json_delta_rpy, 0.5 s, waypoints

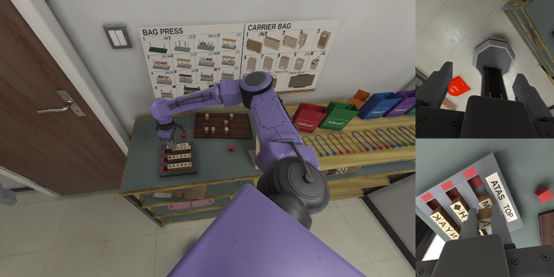R 535 -262 98, -1 0 -100, 56 -83 -1, 21. L 427 176 406, 0 0 -100, 0 -100 0, 94. Head -46 51. Camera 103 -55 688, 44 -45 -78, -72 -69 0

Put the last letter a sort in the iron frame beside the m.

{"right": {"position": {"x": 17.1, "y": 18.2, "z": -12.1}, "rotation": {"roll": -0.2, "pitch": -0.1, "yaw": 17.0}, "grip": 0.00}, "left": {"position": {"x": 0.0, "y": 0.1, "z": 0.5}, "rotation": {"roll": 0.0, "pitch": 0.0, "yaw": 0.1}}}
